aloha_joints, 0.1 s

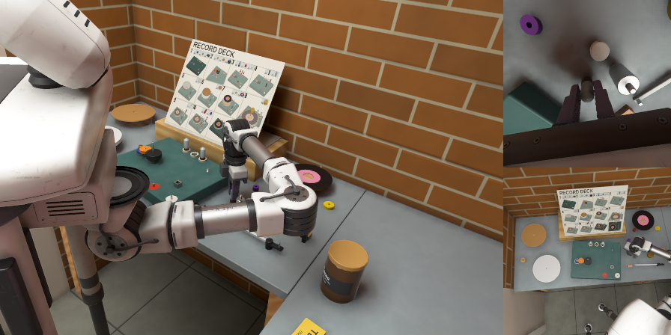R joints 10 95 -86 115 -84 91 99, 541 327 34, 0 0 -100, 11 -99 0, 21. Torso joints 623. Base. Camera 340 -595 719, 23 82 -52, 97 -22 8
[0.181, 1.665, -1.506, 2.005, -1.459, 1.592, 1.720, 0.19, 0.623, 0.000, 0.000, 0.000]

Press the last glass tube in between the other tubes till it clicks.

[0.181, 1.665, -1.506, 2.005, -1.459, 1.592, 1.720, 0.00, 0.623, 0.000, 0.000, 0.000]
